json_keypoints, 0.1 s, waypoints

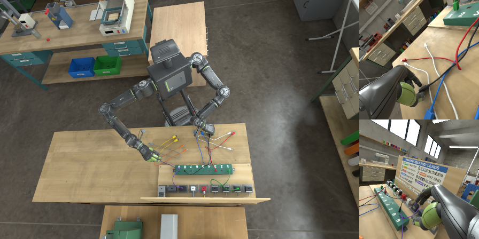R 496 -377 223, 42 46 -79, 88 0 47, 34, tips 15 22 124, 24 71 125, 7 72 125, -10 40 66, -22 39 59. L 480 46 15, 1 0 -100, -66 -75 -1, 6, tips 15 -32 124, 15 -63 126, 7 -43 74, -10 -40 66, -21 -39 60. Base. Camera 966 -262 1492, -45 10 -89, 49 86 -15
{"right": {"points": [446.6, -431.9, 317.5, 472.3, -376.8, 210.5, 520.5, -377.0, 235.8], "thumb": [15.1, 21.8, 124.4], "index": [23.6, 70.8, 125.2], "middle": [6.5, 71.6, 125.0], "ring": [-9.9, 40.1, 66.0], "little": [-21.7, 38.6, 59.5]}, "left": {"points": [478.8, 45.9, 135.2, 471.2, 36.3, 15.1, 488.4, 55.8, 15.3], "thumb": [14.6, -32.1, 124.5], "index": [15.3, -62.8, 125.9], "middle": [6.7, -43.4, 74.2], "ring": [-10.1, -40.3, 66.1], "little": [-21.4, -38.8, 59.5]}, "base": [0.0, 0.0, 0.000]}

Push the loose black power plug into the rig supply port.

{"right": {"points": [446.6, -432.6, 317.4, 472.2, -377.5, 210.3, 520.7, -377.7, 235.8], "thumb": [15.6, 21.8, 124.3], "index": [24.0, 70.9, 125.2], "middle": [6.3, 71.3, 125.0], "ring": [-10.0, 41.1, 65.5], "little": [-20.9, 38.8, 58.8]}, "left": {"points": [478.3, 45.5, 132.8, 472.1, 37.8, 12.8, 485.4, 52.7, 12.8], "thumb": [15.6, -37.1, 124.5], "index": [16.3, -55.8, 125.9], "middle": [6.4, -43.3, 73.8], "ring": [-10.2, -40.7, 65.7], "little": [-21.4, -38.8, 59.4]}, "base": [0.3, 0.0, 0.000]}
